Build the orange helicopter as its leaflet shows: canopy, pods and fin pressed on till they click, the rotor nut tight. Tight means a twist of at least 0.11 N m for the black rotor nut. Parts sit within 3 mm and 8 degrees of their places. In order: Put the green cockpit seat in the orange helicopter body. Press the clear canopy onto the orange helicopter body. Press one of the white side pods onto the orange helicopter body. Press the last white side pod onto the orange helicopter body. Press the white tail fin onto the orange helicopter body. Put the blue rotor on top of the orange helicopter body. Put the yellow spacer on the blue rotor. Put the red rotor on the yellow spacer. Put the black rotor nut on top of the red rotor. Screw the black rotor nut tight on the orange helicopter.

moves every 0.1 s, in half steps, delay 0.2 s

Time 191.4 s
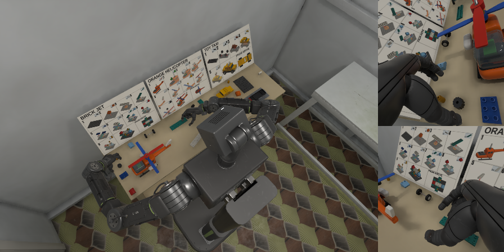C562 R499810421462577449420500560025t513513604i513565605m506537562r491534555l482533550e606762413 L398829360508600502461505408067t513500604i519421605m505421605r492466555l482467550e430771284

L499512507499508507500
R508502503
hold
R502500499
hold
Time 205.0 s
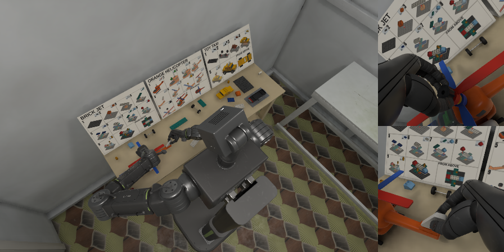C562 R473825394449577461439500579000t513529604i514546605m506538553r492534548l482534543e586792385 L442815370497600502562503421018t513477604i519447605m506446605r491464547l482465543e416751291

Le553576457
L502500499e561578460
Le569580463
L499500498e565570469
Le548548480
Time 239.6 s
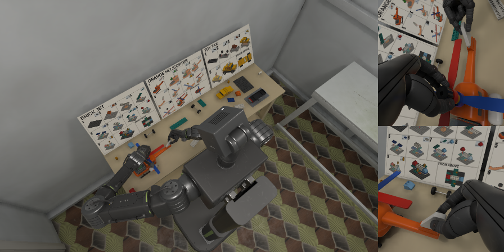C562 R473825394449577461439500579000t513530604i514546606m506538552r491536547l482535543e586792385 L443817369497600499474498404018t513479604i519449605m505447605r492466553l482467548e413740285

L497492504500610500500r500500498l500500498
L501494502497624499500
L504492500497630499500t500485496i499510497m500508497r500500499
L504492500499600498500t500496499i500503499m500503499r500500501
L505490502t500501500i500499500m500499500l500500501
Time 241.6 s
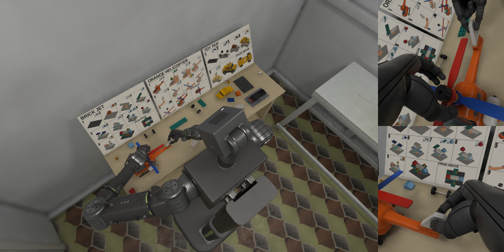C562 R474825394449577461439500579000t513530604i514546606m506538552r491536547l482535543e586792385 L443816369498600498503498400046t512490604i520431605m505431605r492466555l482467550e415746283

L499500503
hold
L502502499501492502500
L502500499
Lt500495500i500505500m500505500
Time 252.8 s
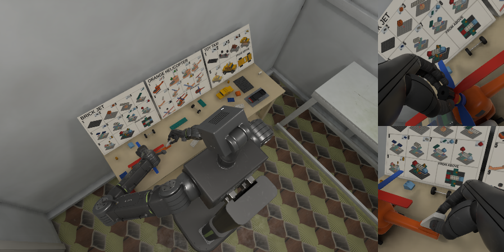C562 R474825394449577461439500579000t513529604i514546605m506538552r491536547l482535543e586792384 L442816371497600502561503421022t513479604i520445605m505445606r492466555l482467550e419756287

L504500498498570501500t500495499i499501499m500505499
L504500498496612502500t501486497i499505498m500508498r500500498l500500498
L505500496495640503500t502479494i498508497m500511496e470418474
L503498496496644502500t501478493i498510497m499511496r500500497
L501496497500634500500m499512496l500500498e468408531
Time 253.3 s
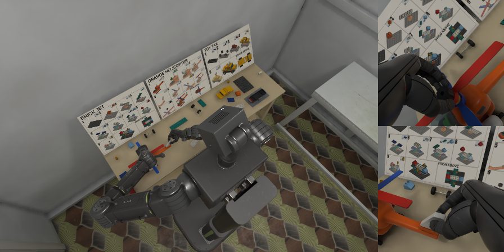C562 R474825394449577461439500579000t513529604i514546605m506538552r491536547l482535543e586792384 L442817370497600500538502408020t513478604i520447605m505446605r492466555l482467550e417752284

L498496501502620499500r500500498
L494496501503612501500r500500498l501500498
L493496503501608502500r500500498l501499498
L495496503501610502500
L499496503497622499500t499480493i499509497r500500498l500500498
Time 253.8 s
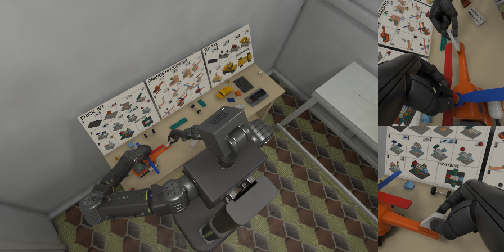C562 R474825394449577461439500579000t513529604i514546605m506538552r491536547l482535543e586792385 L443817369497600500453498412017t514477604i519448605m504447605r492466551l482467546e412736288

L503496501497634499500t498483494i499508497m500510496l500500499e506520583
L504494500496612497500t499493498i500503499m500504498r500500499
L505492502499574498500t500501500i500499500m500499500r500500501l500500501
L505492502499536498500i500498500
L504492500500510500500t500501500i500498500m500498500
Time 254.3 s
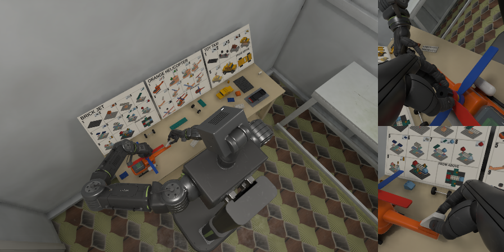C562 R473825394449577461439500579000t514529604i514546605m506538552r491536547l482535543e586792384 L442817370496600502404496471017t514477604i519448605m504446605r492466549l482466544e412737301

L504494498500468500500t499501500i500498500m500498500
L504496498502420499500t499503500i500495500m500495500
L502498499504388498500t498510499i500489500m500490500r500500502l500500501e492476433
L502498499505378497500t498511500i500487501m501488500l500501502
L502496499507382497500t499508500l500502502e498480444
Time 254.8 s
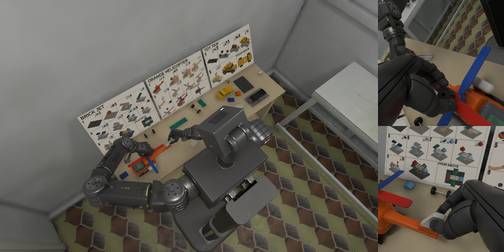C562 R474825394449577461439500579000t514529604i514546605m506538552r491536547l482535543e586792384 L442816370496600501404497472024t514480605i520445605m504443605r492466550l482466545e412737301

L507496501506388495500t499503500i500495500m501496500r500500502l500501502e505510440
L510494502508392494500e516548431
L508494503507388497500l500500501e524572433
L501496502508374498500r499500502l500500501
L495494503509358500500
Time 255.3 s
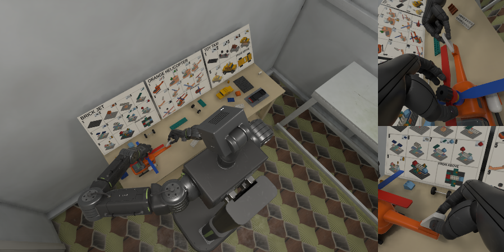C562 R474825394449577461439500579000t514529604i514546605m506538552r491536547l482535543e586792385 L442816370496600499451498413046t513490604i520432605m505432605r492467553l482468548e412736289

Rt500512496i501490496 L494494505512346501500l500500501
L494492505512350501500e529582533
L495492504512388501500e520558537
L499494503508434503500l501499501
hold
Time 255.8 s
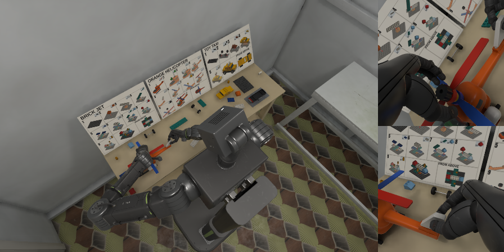C562 R474825394449577461439500579000t513529604i514546605m506538552r491536547l482535543e586792385 L442816370498600499537500407046t513490604i520431605m505432605r491467555l482468549e417752284

L502498499
hold
hold
L502502499
L500504500t500497500i500503500m500503500
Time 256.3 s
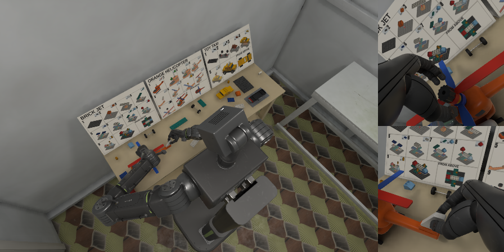C562 R473825394449577461439500579000t513529604i514546605m506538552r491536547l482535543e586792385 L442815370497600502562503421046t513490604i520431605m505432605r491467555l482467550e419756287

Lt500494500i500505500m500505500
Lm500505500
L502500499t500496500i500505500m500505500
Lt500496500i500504500m500505500
Li500504500m500505500
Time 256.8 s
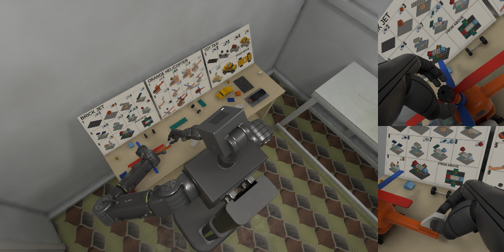C562 R474825394449577461439500579000t513529604i514546605m506538552r491536547l482535543e586792385 L441816371497600502562503421037t513485604i520436605m505436605r491467555l482467550e419756288

Lt500496500i500504500m500505500
Lt500496500i500504500m500505500
Lt500496500i500504500m500505500
Lt500496500i500504500m500505500
Lt500496500i500504500m500501500
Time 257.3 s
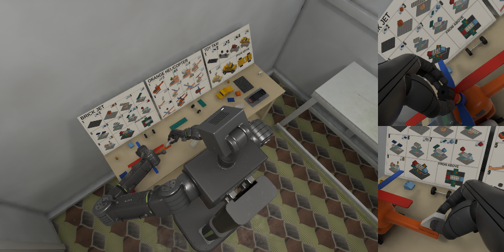C562 R474825394449577461439500579000t513529604i514546605m506538552r491536547l482535543e586792385 L441816371497600502562503421025t513480604i520442605m505444605r491467555l482467550e419756288

Lt500501500i500504500
L504500498500506500500t500496499i500501499m500504498
L504500498498538501500t501488497i499505498m500508497r500499498l500500498
L504500498496576502500t501483495i499506498m500510496r500500497
L504498498496608502500
L503498496496620502500t501484495i499507498r500500498l501500498e475428476
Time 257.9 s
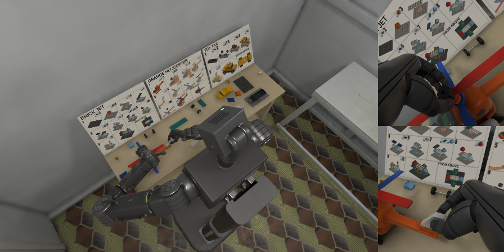C562 R474825394449577461439500579000t513529604i514546605m506538552r491536547l482535543e586792385 L442816371497600501554503416020t513478604i520446605m505446605r491466554l482467549e418755287

L503498496498602501500t501482495i499508498m499510497r500500498
L502496499500578500500t501480494i499509498m499511496r500500498l501500498
L502498499502558499500t501479493i499509497r500500498l500500498
L502498499500548500500r500500498
L502498499500546500500r500500498l500500498
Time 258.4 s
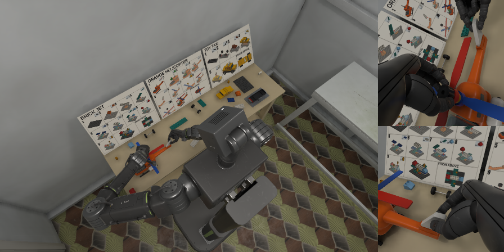C562 R474825394449577461439500579000t513529604i514546605m506538552r491536547l482535543e586792385 L442816370496600501491500400018t514477604i520446605m504447605r492466551l483467546e414744283

L502498499498548501500e487462528
L502498499498562501500
L502500499496578502500
L500498500498576501500t500479493r500499499l500499499e490468549
L501498502500554500500
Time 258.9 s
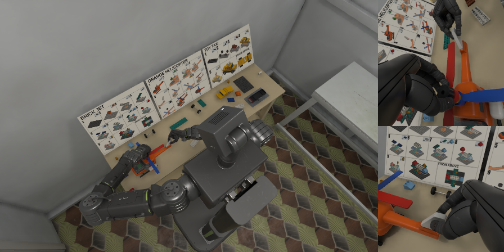C562 R474825394449577461439500579000t513529604i514546605m506538552r491536547l482535543e586792385 L442816370497600501457500410018t514477604i520447605m504447605r492467549l482467544e412738286

hold
L503498501
hold
Lt499479493r500499499l500499499
hold
